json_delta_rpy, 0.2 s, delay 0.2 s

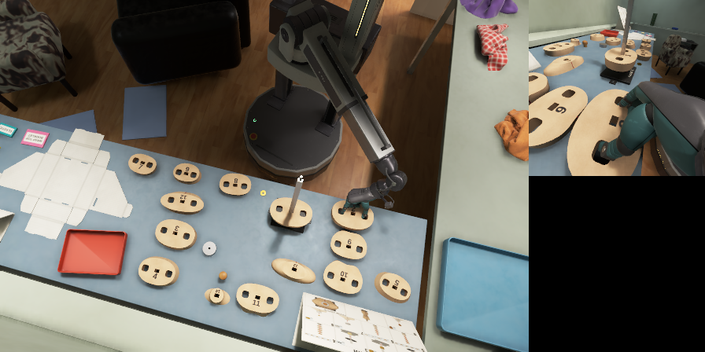R 495 509 782, 48 15 -86, 31 -95 1, 39, tips 15 3 123, 15 82 123, 7 32 76, -8 28 69, -16 30 59. Base. Camera 976 385 2178, -29 -18 -94, -52 85 0

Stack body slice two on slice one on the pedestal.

{"arm": {"position": {"x": 6.2, "y": -9.9, "z": 46.6}, "grip": 0.26}}
